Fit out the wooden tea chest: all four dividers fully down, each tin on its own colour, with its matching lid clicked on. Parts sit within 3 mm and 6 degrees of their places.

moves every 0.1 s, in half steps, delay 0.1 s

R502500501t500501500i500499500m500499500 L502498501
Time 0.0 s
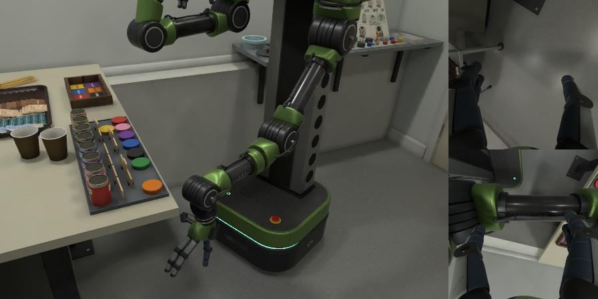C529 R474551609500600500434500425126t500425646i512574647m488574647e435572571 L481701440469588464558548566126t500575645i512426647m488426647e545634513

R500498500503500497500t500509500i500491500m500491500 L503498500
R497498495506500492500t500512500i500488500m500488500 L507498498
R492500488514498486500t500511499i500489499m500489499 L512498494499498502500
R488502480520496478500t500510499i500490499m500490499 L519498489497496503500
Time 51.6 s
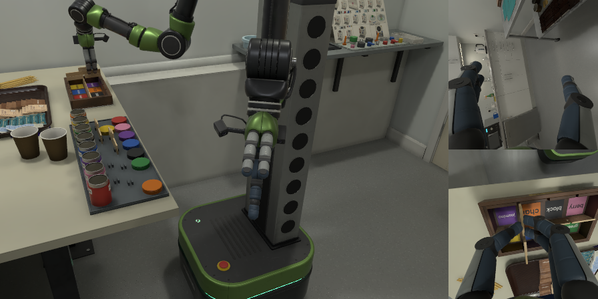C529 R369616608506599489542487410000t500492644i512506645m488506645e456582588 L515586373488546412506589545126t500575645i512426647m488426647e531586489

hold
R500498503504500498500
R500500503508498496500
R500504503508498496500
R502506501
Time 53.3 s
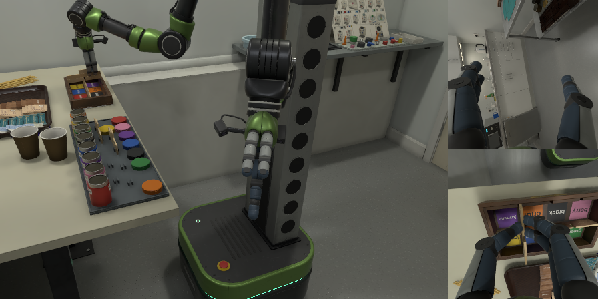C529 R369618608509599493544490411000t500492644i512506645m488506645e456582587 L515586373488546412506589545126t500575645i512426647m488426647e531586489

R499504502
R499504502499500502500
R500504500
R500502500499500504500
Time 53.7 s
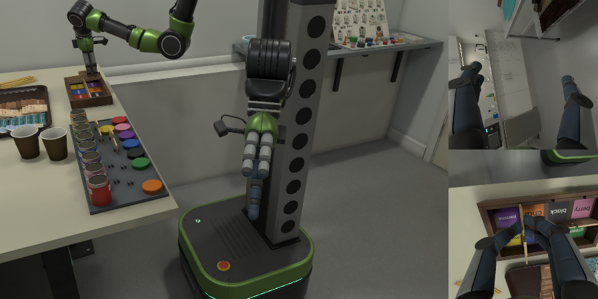C529 R369619608508599492544489411000t500492644i512506645m488506645e456582587 L515586373488546412506589545126t500575645i512426647m488426647e531586489

R501502498
R503500497500502503500
R504500495499506502500
R503500493499508502500
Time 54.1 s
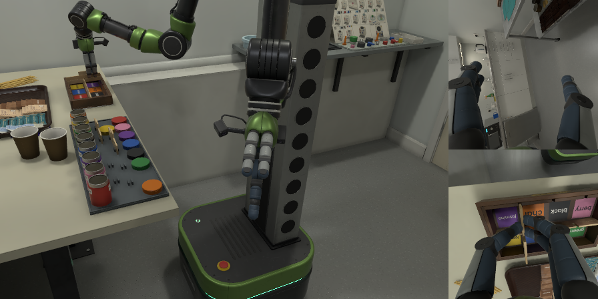C529 R369620608506599492543490410000t500492644i512506645m488506645e456582587 L515586373488546412506589545126t500575645i512426647m488426647e531586489

R503500497500504500500
R502500501500496500500
R500500503t500528483i500474484m500473483
R499500504500494500500
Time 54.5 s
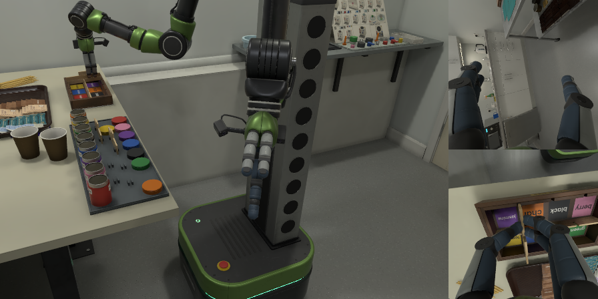C529 R369620608506599492542490410000t500492644i512506645m488506645e457582587 L515586373488546412506589545126t500575645i512426647m488426647e531586489

R500500503500498500500
R503500500500502500500
R504500495499506502500
R505500494499508502500
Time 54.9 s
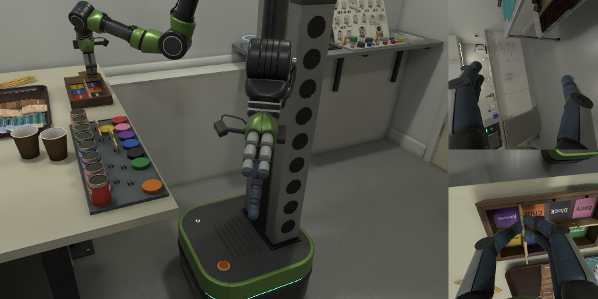C529 R369620608506599492543490410000t500492644i512506645m488506645e457582587 L515586373488546412506589545126t500575645i512426647m488426647e531586489

R504500498499504502500
R504502501499498502500
R503502503
R503502503499496502500
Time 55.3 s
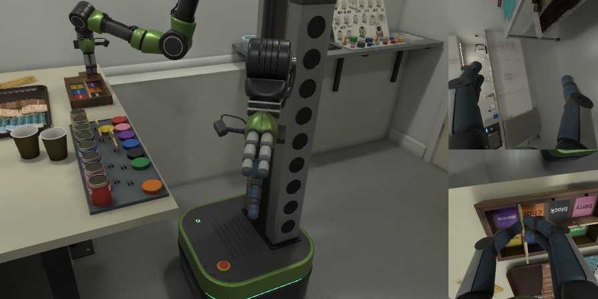C529 R369620608505600491542490410000t500492644i512506645m488506645e457582587 L515586373488546412506589545126t500575645i512426647m488426647e531586489

R503502503
hold
hold
hold
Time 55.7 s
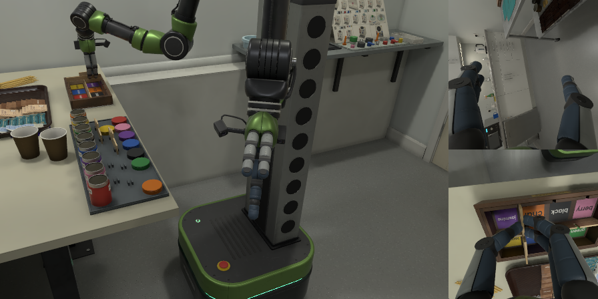C529 R369621608504599491543490410000t500492644i512506645m488506645e458583587 L515586373488546412506589545126t500575645i512426647m488426647e531586489

hold
R503502503496500502500
R505506504493500502500
R505510504
R503508503
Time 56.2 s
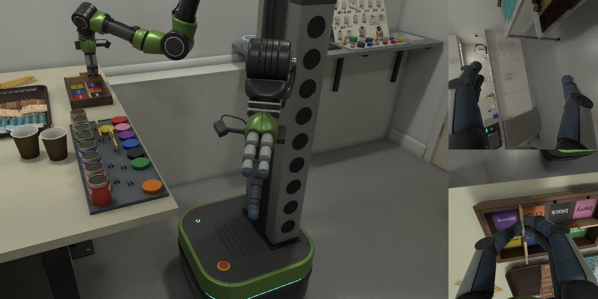C529 R369622608504599488543488410000t500492644i512506645m488506645e458583587 L515587373488546412506589545126t500575645i512426647m488426647e531586489

R503508500
hold
hold
R501500498
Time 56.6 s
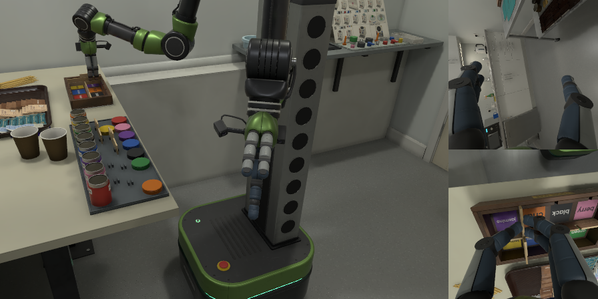C529 R369623608503599488543488410000t500492644i512506645m488506645e459583587 L515586373488546412506589545126t500575645i512426647m488426647e531586489

hold
R500500497
R501502498
R502506501
R502510501
R502512501
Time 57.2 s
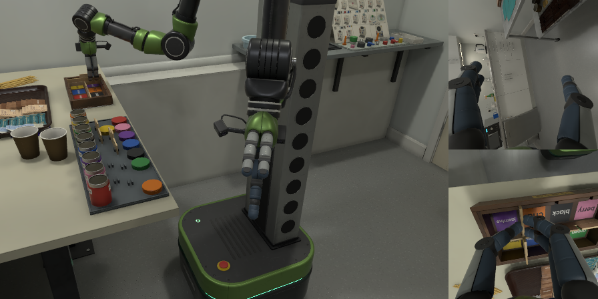C529 R369623608503599488543488410000t500492644i512506645m488506645e459583587 L515586373488546412506589545126t500575645i512426647m488426647e531586489

R502510501
R502510501
R502510501
R502510501
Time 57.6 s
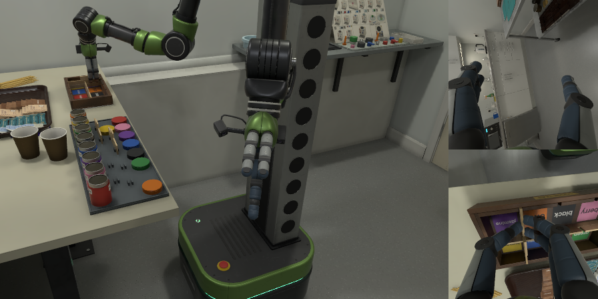C529 R369625608504599488543488411000t500492644i512506645m488506645e459583587 L515586373488546412506589545126t500575645i512426647m488426647e531586489

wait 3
Rt500515493i500486493m500485493
Rt500500501i500499500m500499500
Rt500499500i500501500m500501500
Rt500498500i500502500m500502500
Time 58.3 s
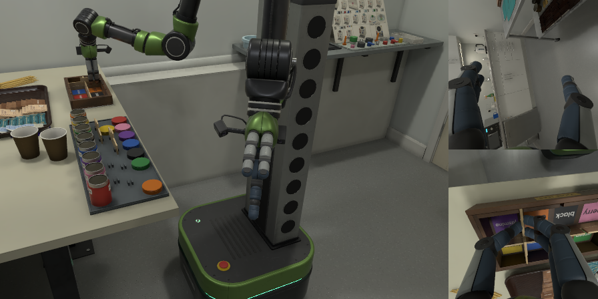C529 R369627608503599488543488411000t500491645i512507646m488507646e459583587 L515587373488546412506589545126t500575645i512426647m488426647e531586489

Rt500497499i500503499m500503499
hold
hold
Ri500502501m500502501
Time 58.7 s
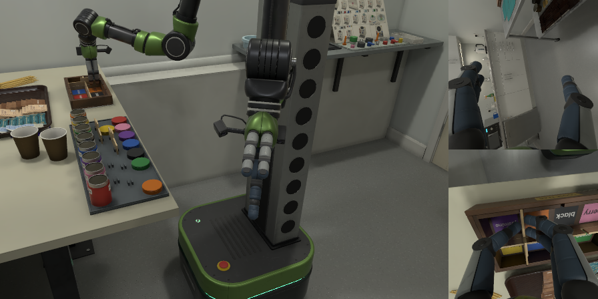C529 R369627608504599488543488411006t500487644i512510645m488510645e459583587 L515586373488546412506589545126t500575645i512426647m488426647e531586489

R503494500t500499501i500503501m500503501
R503486500
R502468501t500499501
R500448500t500499500
R500430500
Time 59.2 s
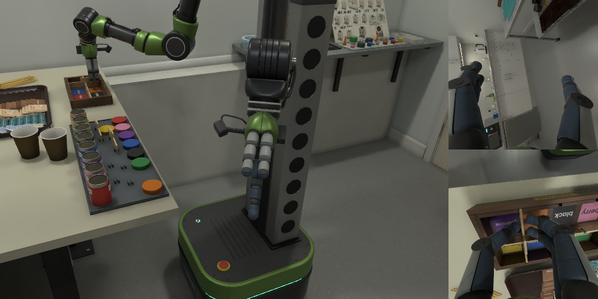C529 R370625608504599488543488411010t500486645i512513646m488513646e459583587 L515586373488546412506589545126t500575645i512426647m488426647e531586489

R503420497500496500500
R509424482500490500500
R522440456500480500500
R536458426500472503500
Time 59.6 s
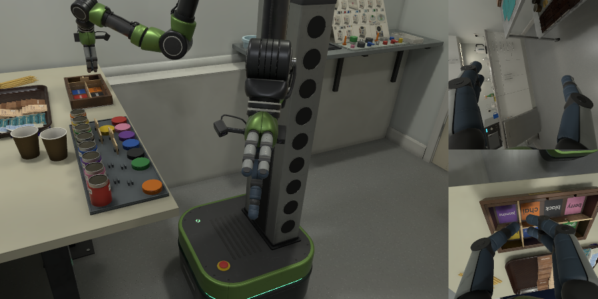C529 R370612607503599488545488411010t500485645i512513646m488513646e457582588 L515586373488546412506589545126t500575645i512426647m488426647e531586489

R549470401500464503500
R554476384502458504500
R558482377500454503500
R559488375500454503500
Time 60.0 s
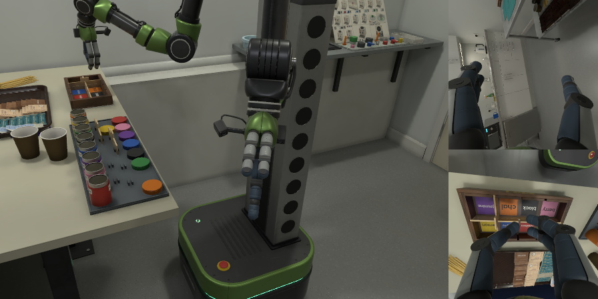C529 R377606592504599490561490422011t500485645i512513646m488513646e464584584 L515586373488546412506589545126t500575645i512426647m488426647e531586489

R559490375500454503500
R559492375500454503500
R559494375500454503500
R559496375500454503500
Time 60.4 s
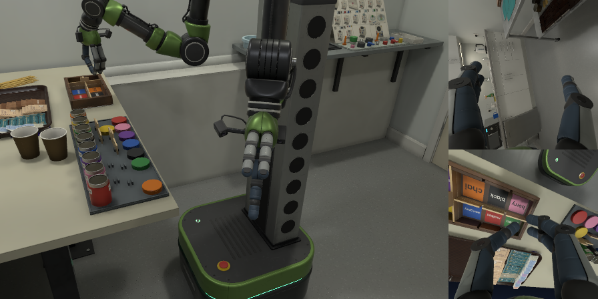C529 R387604570504600493581492442011t500485645i512513646m488513646e474586582 L515587373488546412506589545126t500575645i512426647m488426647e531586489

R560498374500454503500
R559498373500454503500
R559500373500454503500
R559502375500454503500
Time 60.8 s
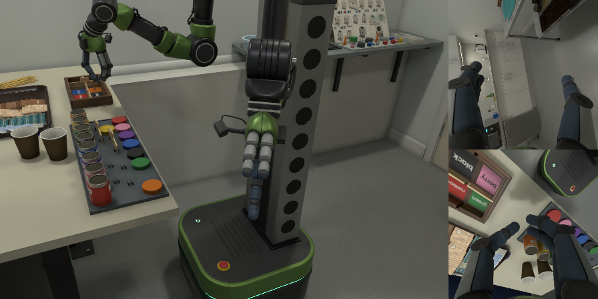C529 R397604548504600495594495466011t500485645i512513646m488513646e479586581 L515587373488546412506589545126t500575645i512426647m488426647e531586489

R559504375500454503500
R559506375500454503500
R557506374500454503500
R557508374500454503500
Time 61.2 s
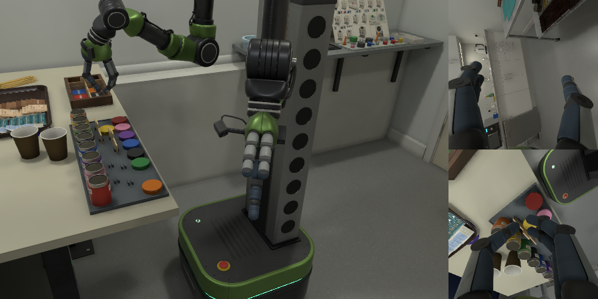C529 R407604526503600498600497493011t500485645i512513646m488513646e479586579 L515587373488546412506589545126t500575645i512426647m488426647e531586489

R557510374500454503500
R558514377500454503500
R554518382499456502500
R549524398499460502500
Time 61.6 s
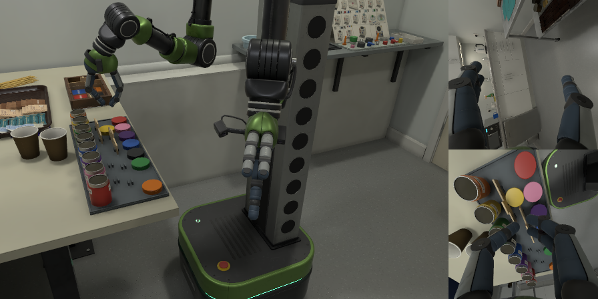C529 R416606504501600500598499521011t500485645i512513646m488513646e477585573 L515587373488546412506589545126t500575645i512426647m488426647e531586489

R538530418499466502500
R527532444499476502500
R514530473
R506522492
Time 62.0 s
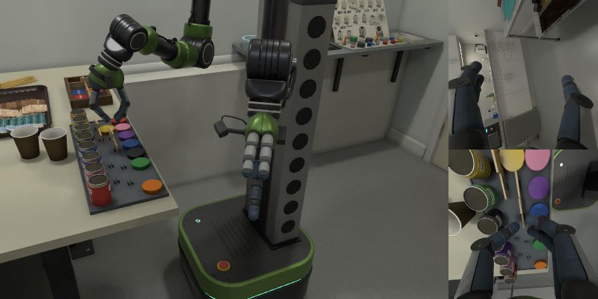C529 R424611488500600501591500542011t500485645i512513646m488513646e476585568 L516587372488546412506589545126t500575645i512426647m488426647e531586489

R502514501
R500504503
hold
hold
